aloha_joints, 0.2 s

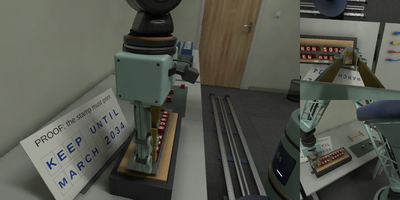R joints -29 27 120 0 32 -147, 581 303 110, 0 1 -100, 9 100 1, 25. Torso joints 37. Base. Camera 512 624 413, 18 -88 -43, -98 -21 3
[-0.501, 0.478, 2.100, 0.008, 0.560, -2.560, 0.14, 0.037, 0.000, 0.000, 0.000]

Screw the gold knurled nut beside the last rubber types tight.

[-0.501, 0.479, 2.098, 0.008, 0.561, -2.560, 0.10, 0.037, 0.000, 0.000, 0.000]
